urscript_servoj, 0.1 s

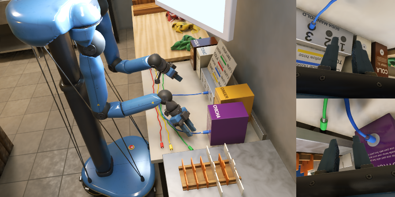R joints 1 -13 114 -25 -71 42, 464 -311 859, 48 -41 -77, 65 76 0, 28. L joints -39 -1 116 -34 -94 54, 469 58 935, 58 25 -78, -40 91 -1, 28. Torso joints 705. Base. Camera 282 -1187 1838, -1 77 -64, 99 -9 -12
servoj([0.0145, -0.2182, 1.9837, -0.4422, -1.2357, 0.7283]) # right
rq_move(178) # right
servoj([-0.6866, -0.0097, 2.0244, -0.5945, -1.6450, 0.9450]) # left
rq_move(178) # left
set_torso([0.705])
set_base([0.000, 0.000, 0.0000])

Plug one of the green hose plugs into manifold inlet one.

servoj([-0.0156, -0.2103, 1.9717, -0.5052, -1.2922, 0.8541]) # right
servoj([-0.6149, -0.0871, 2.0430, -0.6410, -1.6702, 1.0697]) # left
set_base([0.000, 0.000, 0.0001])
